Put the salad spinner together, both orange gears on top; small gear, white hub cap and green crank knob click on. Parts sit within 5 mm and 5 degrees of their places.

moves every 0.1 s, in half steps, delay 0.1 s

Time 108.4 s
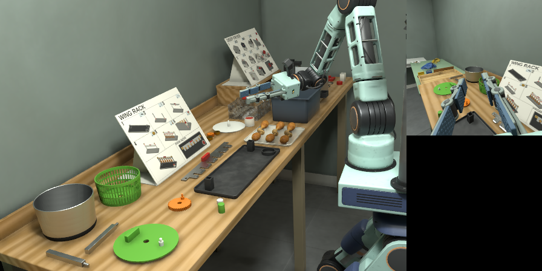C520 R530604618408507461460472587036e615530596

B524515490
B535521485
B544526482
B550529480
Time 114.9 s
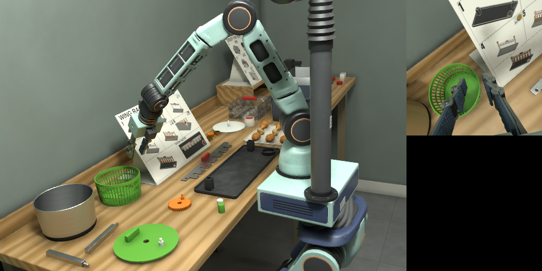C520 R428640604461579548582505558036e523531558

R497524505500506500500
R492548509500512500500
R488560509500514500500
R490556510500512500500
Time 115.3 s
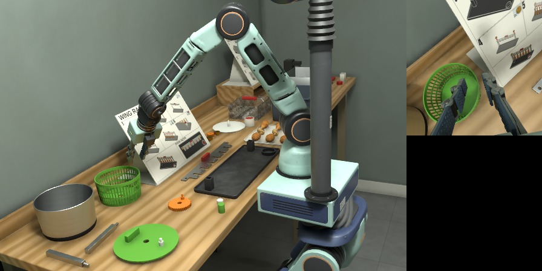C520 R427647605464579550585505553036e518534558

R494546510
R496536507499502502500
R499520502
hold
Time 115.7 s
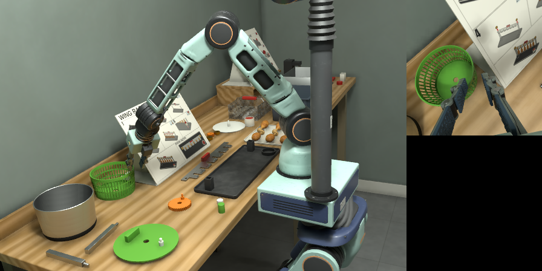C520 R425654607465578552587507549035e510539556

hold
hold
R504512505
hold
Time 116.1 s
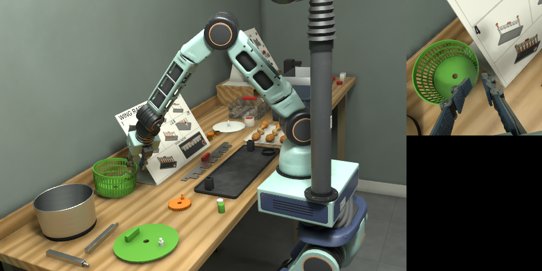C520 R425656606465578551587507549033e510539556

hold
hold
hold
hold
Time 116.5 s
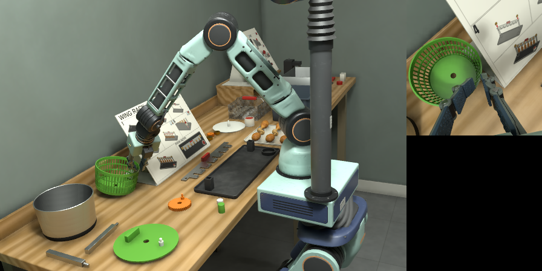C520 R426656607466578552587506549032e509539556

R499478502
R499456502
R500452500
R500464500501502498500
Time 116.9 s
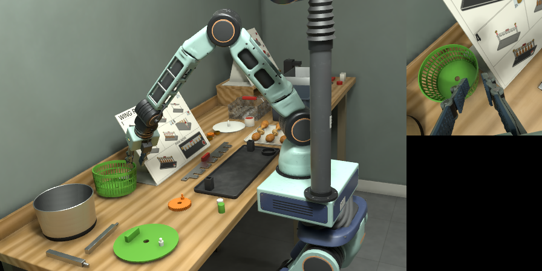C520 R426650607466579552587506549035e512537557

R497478501501506498500
R495486501502508501500
R490488501503516502500
R486486504506524501500
